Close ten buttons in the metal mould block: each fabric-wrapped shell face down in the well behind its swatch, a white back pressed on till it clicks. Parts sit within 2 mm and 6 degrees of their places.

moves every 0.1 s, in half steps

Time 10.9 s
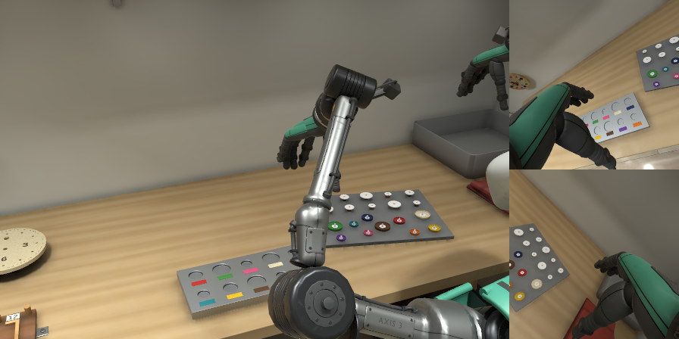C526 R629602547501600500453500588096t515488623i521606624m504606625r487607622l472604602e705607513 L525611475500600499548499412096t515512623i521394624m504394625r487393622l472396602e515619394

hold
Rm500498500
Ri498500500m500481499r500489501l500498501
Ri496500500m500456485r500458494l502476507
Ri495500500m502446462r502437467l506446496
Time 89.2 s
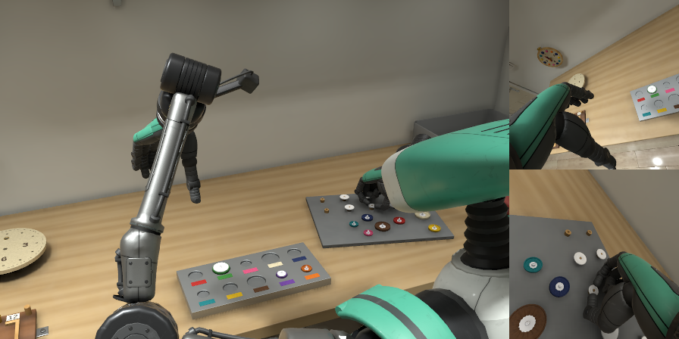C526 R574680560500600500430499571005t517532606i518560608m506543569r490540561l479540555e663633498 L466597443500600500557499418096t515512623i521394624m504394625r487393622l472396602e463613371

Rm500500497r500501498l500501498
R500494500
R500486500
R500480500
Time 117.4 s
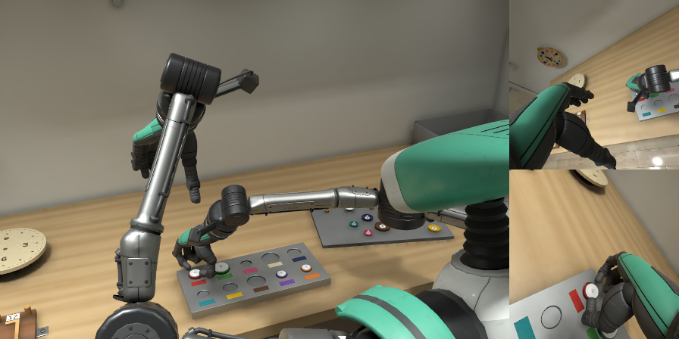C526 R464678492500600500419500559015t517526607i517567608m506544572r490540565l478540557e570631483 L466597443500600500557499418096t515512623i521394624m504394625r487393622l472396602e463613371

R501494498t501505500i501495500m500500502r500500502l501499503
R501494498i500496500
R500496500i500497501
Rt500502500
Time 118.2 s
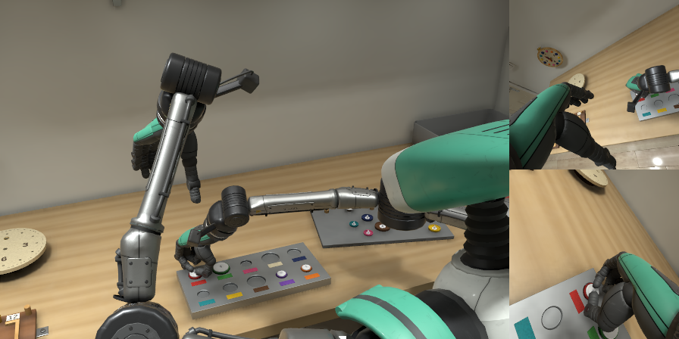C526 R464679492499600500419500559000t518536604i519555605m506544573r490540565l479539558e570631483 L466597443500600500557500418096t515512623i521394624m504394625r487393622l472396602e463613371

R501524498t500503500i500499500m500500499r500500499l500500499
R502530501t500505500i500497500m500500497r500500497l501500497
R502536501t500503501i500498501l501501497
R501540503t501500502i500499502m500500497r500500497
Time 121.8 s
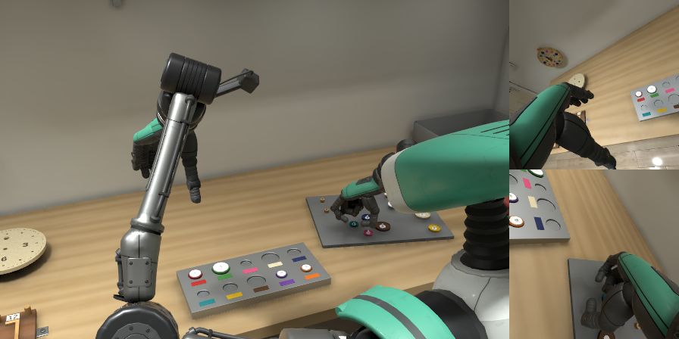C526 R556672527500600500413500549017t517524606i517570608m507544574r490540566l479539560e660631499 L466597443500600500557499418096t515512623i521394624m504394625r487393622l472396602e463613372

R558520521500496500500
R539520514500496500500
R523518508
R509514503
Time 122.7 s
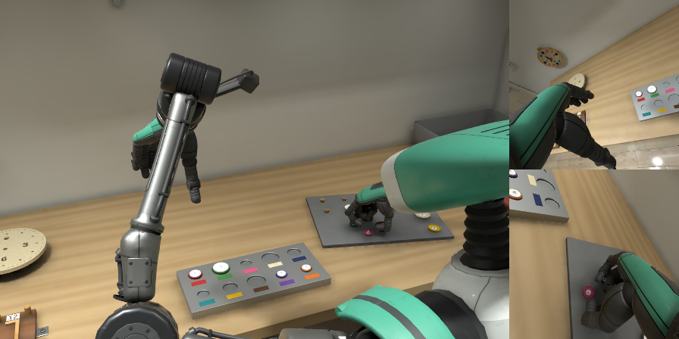C526 R566678530500600500411500546017t517524606i517570608m507544574r490540566l479539560e668632495 L466597443500600500557499418096t515512623i521394624m504394625r487393622l472396602e463613372

R500518500
R500518500
R500514500
R500510500
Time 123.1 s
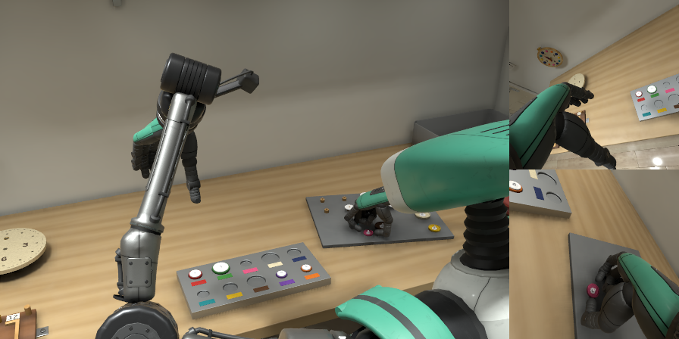C526 R566682531500600500411500546017t517524606i517570608m507544574r490540566l479539560e668633495 L466597443500600500557499418096t515512623i521394624m504394625r487393622l472396602e463613372

hold
R501502498
R501502498t500502500i500497500
Rt501505500i501495500
hold
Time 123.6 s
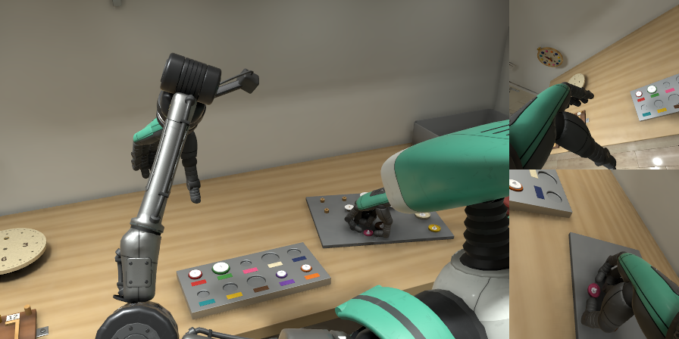C526 R566682530500600500411500546014t517526606i517567607m507544574r490540566l479539560e668633495 L466597443500600500557499418096t515512623i521394624m504394625r487393622l472396602e463613372

Ri500496500
Ri500496500
Rt500498500i500500501
Rt499500499i500499499m500500499r500500499l500500499
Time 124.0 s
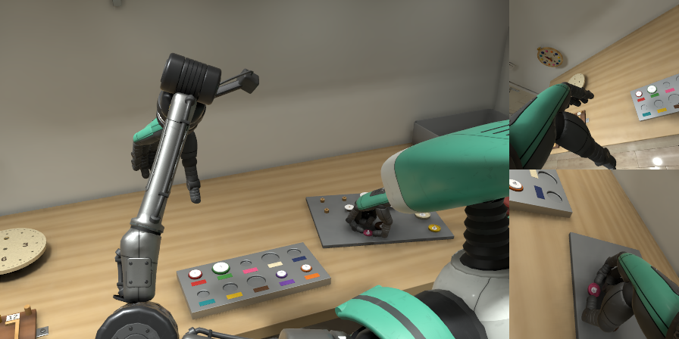C526 R566682530500600500411500546011t518528606i518564607m507544574r490540566l479539560e668633495 L466597443500600500557499418096t515512623i521394624m504394625r487393622l472396602e463613372

Rm500500497r500500497l501500497
Rt500502500i500497500
Rm500500497r500500497l501500497
Rm500500497r500500497
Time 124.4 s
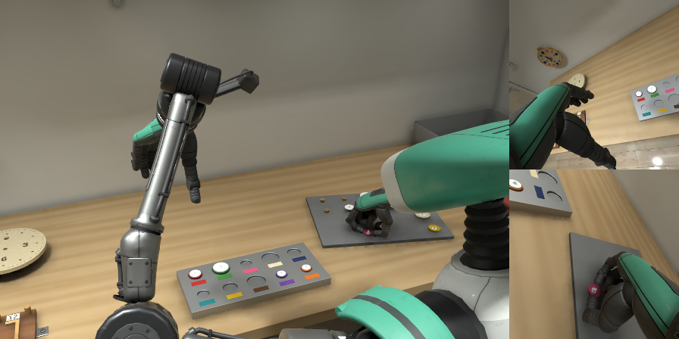C526 R566682530500600500411500546010t517529606i518563607m507544571r490540563l479539557e668633495 L466597443500600500557499418096t515512623i521394624m504394625r487393622l472396602e463613372

Rt500502499i500497499m500500497l500501498
Rr500501498
hold
R500494500
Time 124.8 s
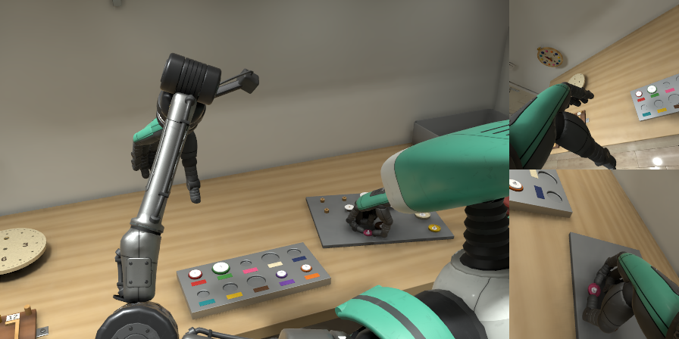C526 R566682530500600500411500546009t517530606i518563607m507544568r490541560l479540555e668633495 L466597443500600500557499418096t515512623i521394624m504394625r487393622l472396602e463613372

R500488500
R500480500e500488500
R498474499
R487468495
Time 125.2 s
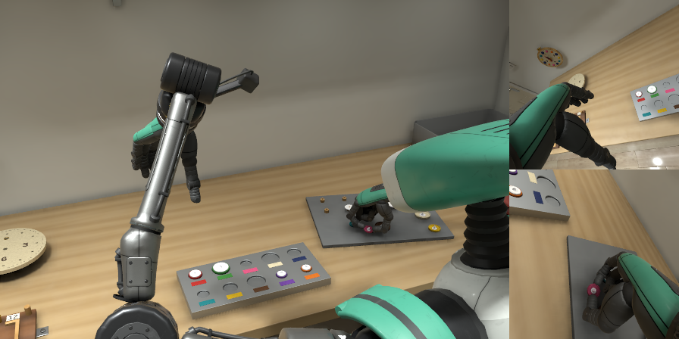C526 R566678530500600500411500546008t517530606i518562607m507544568r490541560l479540555e668631495 L466597443500600500557500418096t515512623i521394624m504394625r487393622l472396602e463613371

R471466487500502500500
R444466479500504500500
R421472471500504500500
R407478464500504500500
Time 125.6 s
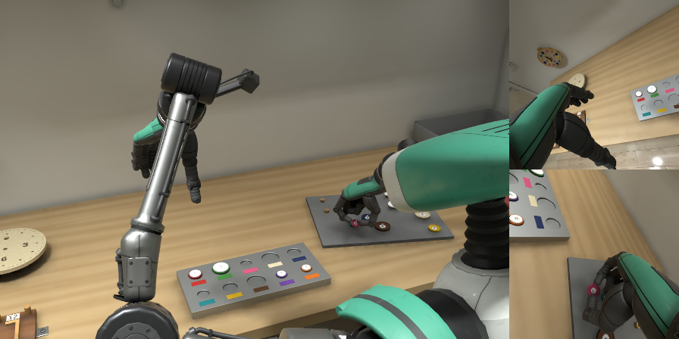C526 R557672527500600500412500548008t517530606i518562607m507544568r490541560l479540555e659631500 L466597443500600499557499418096t515512623i521394624m504394625r487393622l472396602e463613371

R399482461500506500500
R395488460500506500500e402490535
R395492460500504500500
R395496460500504500500
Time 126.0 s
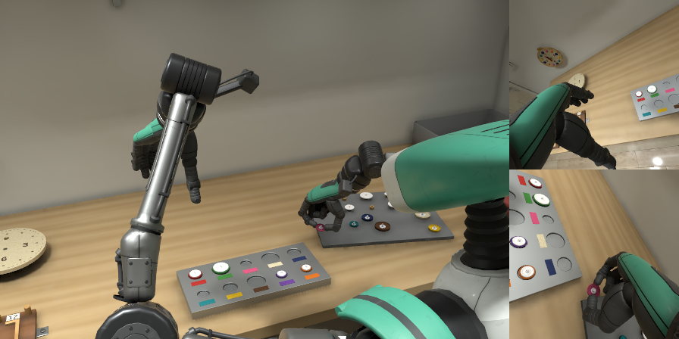C526 R532669518500600500414500551008t517530606i518562607m507544568r490541560l479540555e638630507 L466597443500600499557499418096t515512623i521394624m504394625r487393622l472396602e463613371

R395498460500506500500
R395502460502506501500
R397506460502504501500
R405512463502504501500
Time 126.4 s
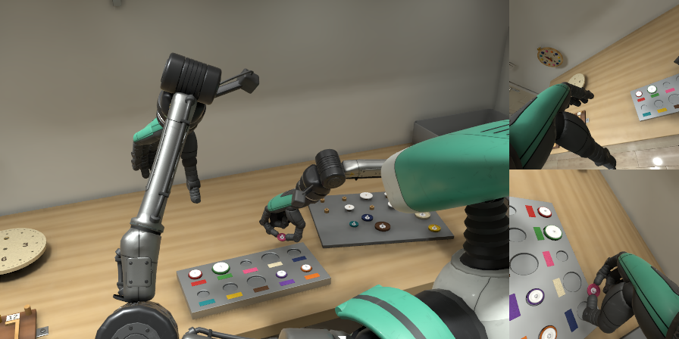C526 R512669510501600500416501554008t517530606i518562607m507544568r490541560l479540555e614629508 L466597443500600499557499418096t515512623i521394624m504394625r487393622l472396602e463613371

R414514467499506502500
R429516472499506502500
R448520479501506503500
R468520488
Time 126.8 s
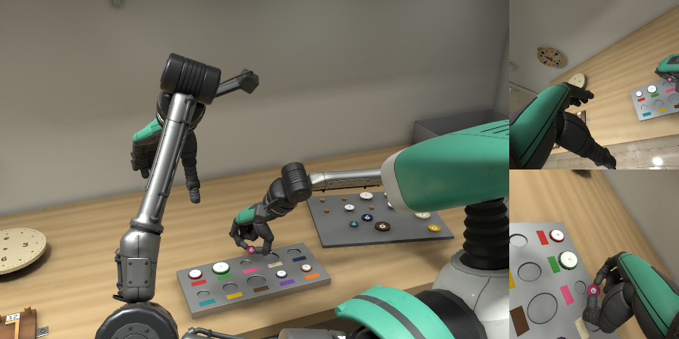C526 R494673502500600500419500558008t517530606i518562607m507544568r490541560l479540555e598630503 L466597443500600500557499418096t515512623i521394624m504394625r487393622l472396602e463613371

R485516495500502500500
R496508501500502500500
hold
hold
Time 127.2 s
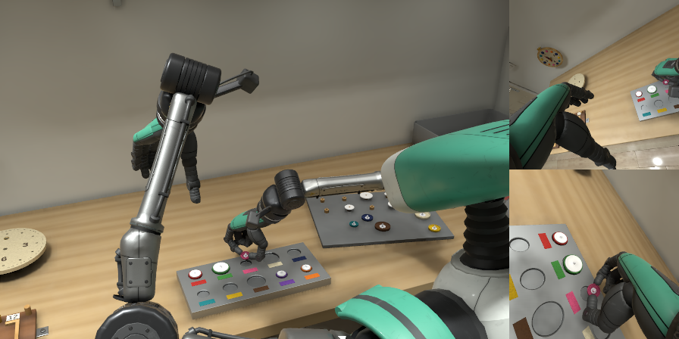C526 R492675502500600500419500559008t517530606i518562607m507544568r490541560l479540555e596631502 L466597443500600500557499418096t515512623i521394624m504394625r487393622l472396602e463613371

R501500498
hold
R501508498
R501514496
R503516499
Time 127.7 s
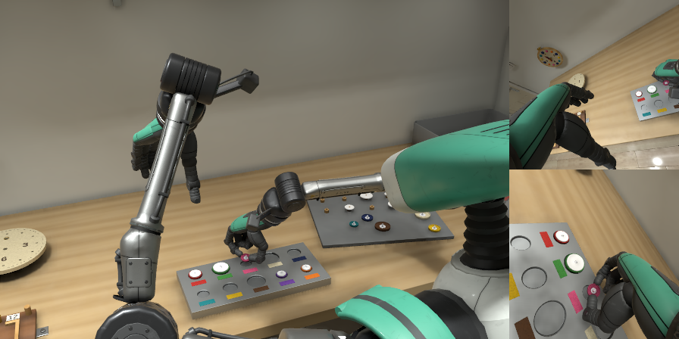C526 R492677501500600500419500559008t517530606i518562607m507544568r490541560l479540555e596631502 L466597443500600500557499418096t515512623i521394624m504394625r487393622l472396602e463613371

R502514501
R500510500
R500506500t500501500
Ri500499500
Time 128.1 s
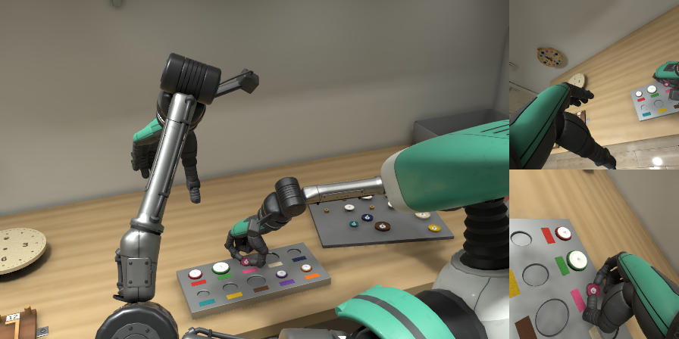C526 R492679502500600500419500559008t517530606i518562607m507544568r490541560l479540555e596632502 L466597443500600500557499418096t515512623i521394624m504394625r487393622l472396602e463613371

Rt500499500i500501500
R501500498t500498500i500502500
Rt500497500i500502500
R500500500t500497500i500503500
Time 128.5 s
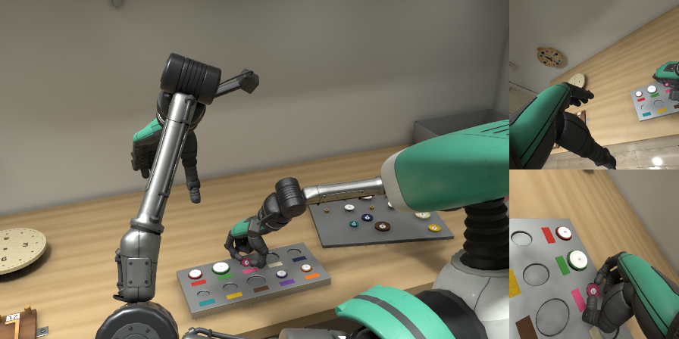C526 R492679501500600500419500559011t517528606i518563607m507544568r490541560l479540555e596633502 L466597443500600500557499418096t515512623i521394624m504394625r487393622l472396602e463613371

Rt499494501i499507500m500500501r500500501l500500501
Rt499494501i499508500m500500504r500500502l500500502
Rt499495500i498507500m500500505l500500503
Rt500496500i500502501m500500504r500500502l500500502
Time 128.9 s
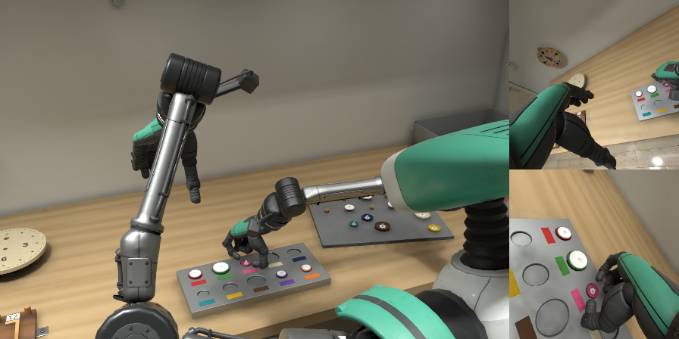C526 R492679502500600500419500559021t516522606i517572607m507543571r490541562l479540556e596633502 L466597443500600500557499418096t515512623i521394624m504394625r487393622l472396602e463613371

Rt500498500i500501501m499500503r500499504l500499503
Rt500503500i500498500m500500501r500499503l500499501
Rt500505499m500500497r500500499l501500499
Rl501500497
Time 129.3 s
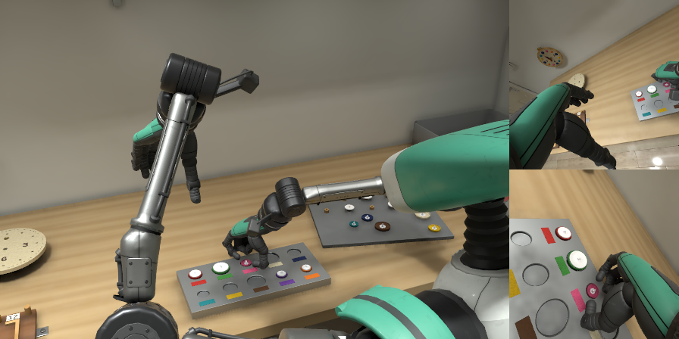C526 R492679502500600500419500559019t516523606i517571607m506543573r490540565l479539558e596633502 L466597443500600500557499418096t515512623i521394624m504394625r487393622l472396602e463613371

Ri500498500m500500497r500500497
Rm500500498l500500498
R501494498t500499500i500500501m500500499l500501500
R500486500t500497501i500502501m500500503r500500502l500500502
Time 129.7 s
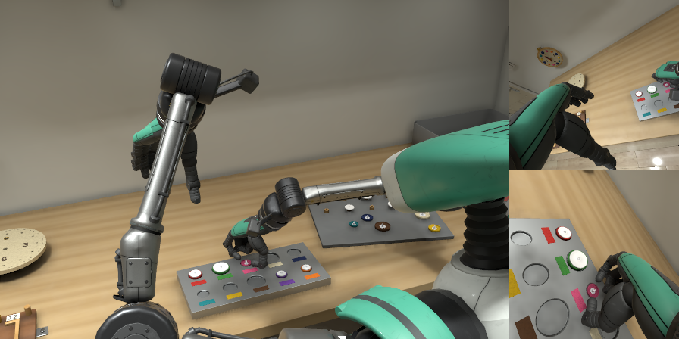C526 R492679502500600500419500559016t517525605i517569607m506544569r491540562l479540556e596632502 L466597443500600500557499418096t515512623i521394624m504394625r487393622l472396602e463613371

R500478500t500497501i499503501m500500505l500500503
R504476501t501502501i500498500r499500504l500499503
R518476509500502500500t500503500i500497499m500500501r499500502
R536474519t500502500i500498500m500500501r500500502
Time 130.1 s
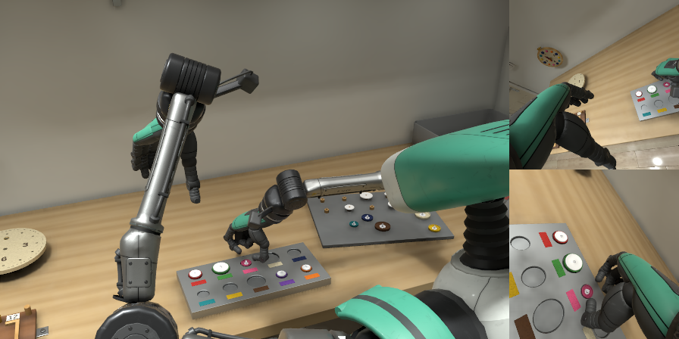C526 R493675502500600500420500560016t517525607i517569608m506543574r490540565l479539559e597630503 L466597443500600500557499418096t515512623i521394624m504394625r487393622l472396602e463613371

R557476531500504500500i500499500m499500500
R575482540500506500500t500502499i500498499m500500498r500501498l500500498
R589486547500508500500t500499500i500499500m500501500r499500500l501500500
R597488550500508500500t501500500m500500501r500500501l500500501
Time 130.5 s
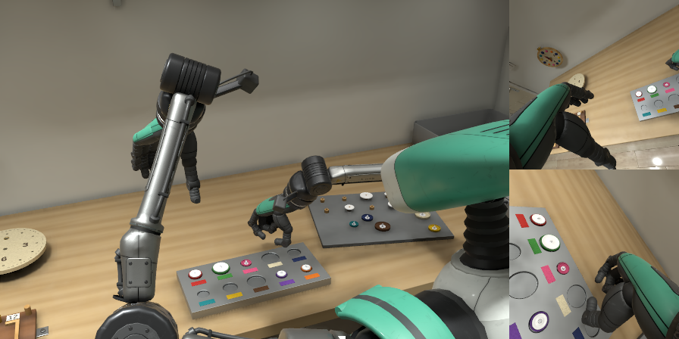C526 R508670511499600500422499563014t517526606i517567607m506544573r490540565l479539558e612629507 L466597443500600500557499418096t515512623i521394624m504394625r487393622l472396602e463613371

R599492551498506499500
R598494553499506497500
R598496553501508498500
R599496551500508500500
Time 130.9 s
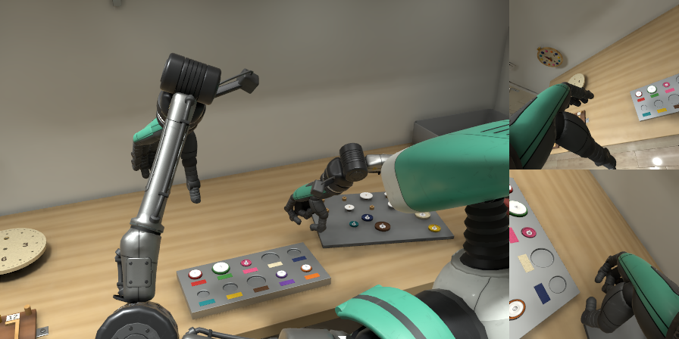C526 R529669522500600501426499567015t518526606i517568608m506543574r490540566l478539560e633629508 L466597443500600500557499418096t515512623i521394624m504394625r487393622l472396602e463613371

R598498553498506499500
R598498553501506498500
R596500552501506498500
R596500552500508500500
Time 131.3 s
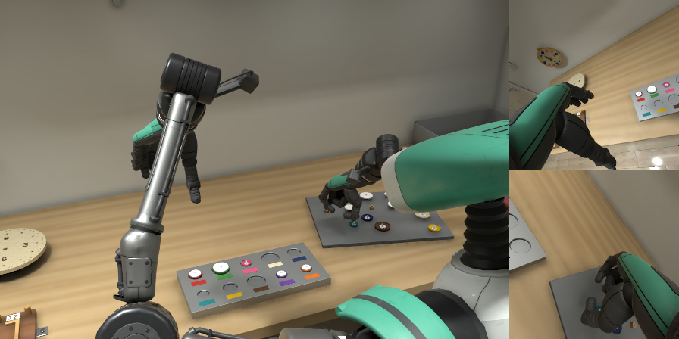C526 R548669532500600501429499570015t518526606i517568608m506543574r490540566l478539560e652630503 L466597443500600500557499418096t515512623i521394624m504394625r487393622l472396602e463613371

R598502553498508499500
R598502553500506500500
R598504553500506500500
R599506551500508500500
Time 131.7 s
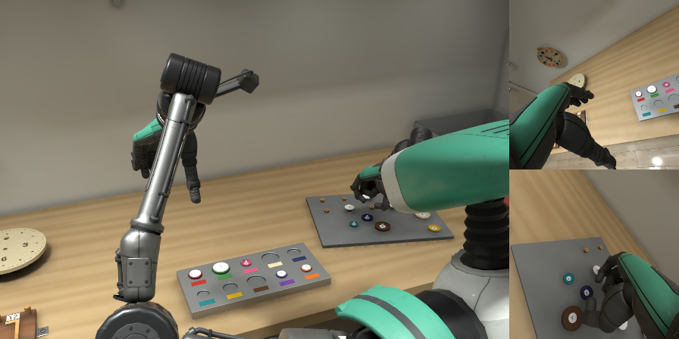C526 R572670545500600500433500574015t518526606i517568608m506543574r490540566l478539560e667630496 L466597443500600500557499418096t515512623i521394624m504394625r487393622l472396602e463613371

R599506551501508498500
R596508552501506498500
R590510550500506500500
R582514545500508500500
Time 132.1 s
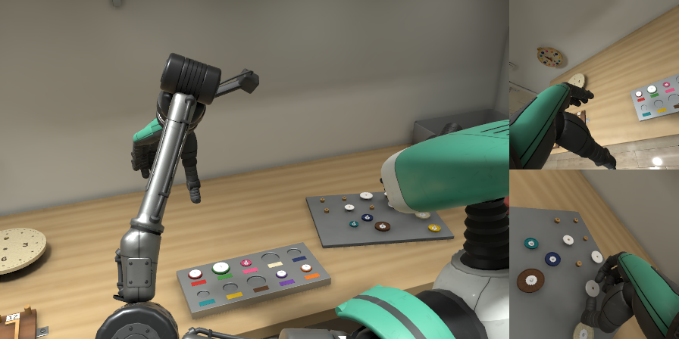C526 R590671555500600500436500577015t518526606i517568608m506543574r490540566l478539560e676630488 L466597443500600500557499418096t515512623i521394624m504394625r487393622l472396602e463613371

R566516535500508500500
R551516525500506500500
R532516516500506500500
R518514509
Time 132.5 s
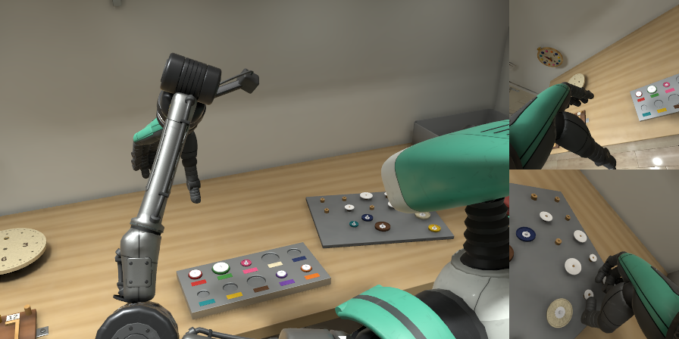C526 R604675562500600500441500580015t518526606i517568608m506543574r490540566l478539560e679630485 L466597443500600500557499418096t515512623i521394624m504394625r487393622l472396602e463613371

R507508505501502498500
hold
hold
hold
R499502497
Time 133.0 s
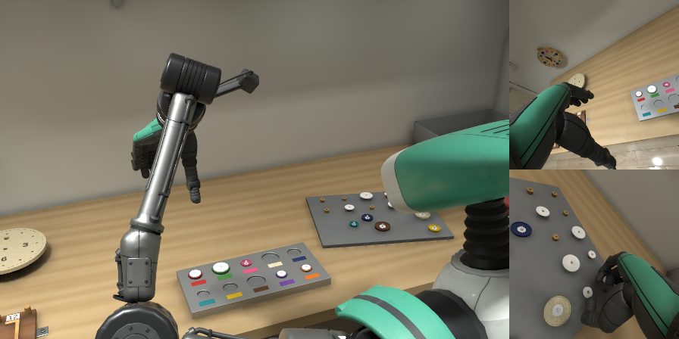C526 R605676563500600500441500581015t518526606i517568608m506543574r490540566l478539560e679630485 L466597443500600500557499418096t515512623i521394624m504394625r487393622l472396602e463613371

R497508497
R499514497
R501516498
R500512500
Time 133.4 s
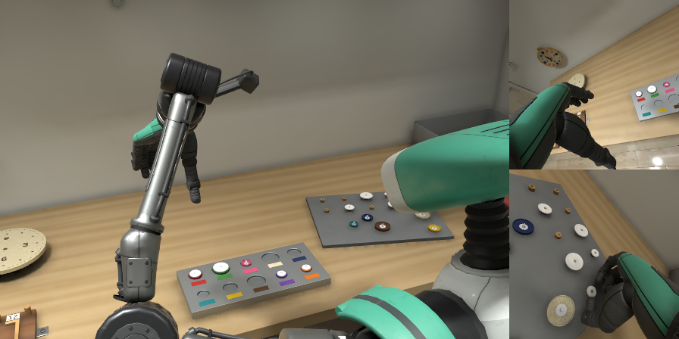C526 R604679562501600500441500581015t518526606i517568608m506543574r490540566l478539560e680630485 L466597443500600500557499418096t515512623i521394624m504394625r487393622l472396602e463613371

R500508500
R500506500
hold
hold
